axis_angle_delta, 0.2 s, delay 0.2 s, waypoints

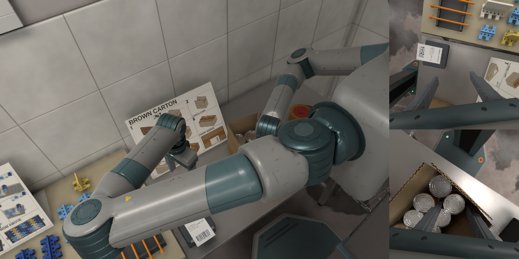R 298 108 116, 0 1 -100, -40 92 1, 69. L 384 403 243, 0 0 -100, 94 35 0, 88. Base. Camera -115 560 1077, 59 -27 -76, -52 -85 -10

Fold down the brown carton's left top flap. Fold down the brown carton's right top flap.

right position: 0.0 -0.1 8.9; rotation: -0.88 0.27 -0.40 0.1
left position: 0.0 0.0 0.0
base: 0.0 0.0 0.0
